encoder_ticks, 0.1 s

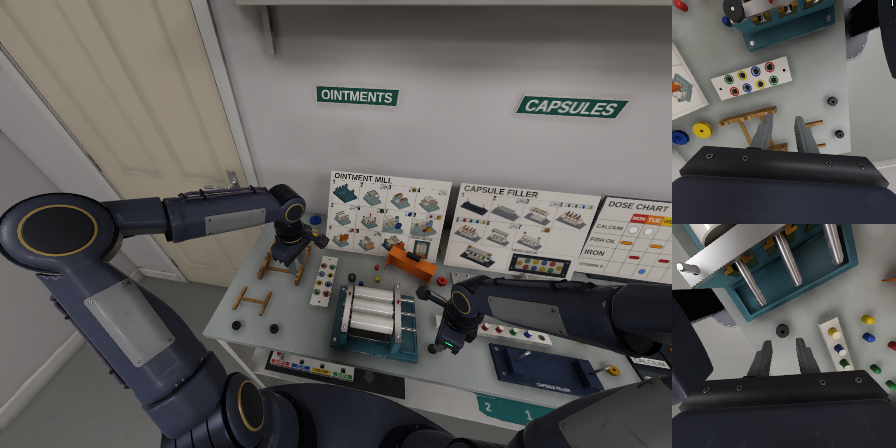R joints -5 17 -2 131 -34 38 -38, 324 -212 76, 0 -1 -100, 93 -37 0, 34. L joints 34 27 56 107 -44 71 -70, 416 193 171, 0 0 -100, -94 35 0, 31. Torso joints 589. Base. Camera 53 15 707, 71 13 -69, 18 -98 0
1993,2238,2020,3543,1666,2475,1615,34,2430,2357,2684,3267,1548,2862,1254,31,589,0,0,2048

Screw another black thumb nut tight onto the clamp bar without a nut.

2000,2298,1998,3556,1621,2401,1630,34,2456,2315,2657,3270,1582,2846,1375,31,589,0,0,2048
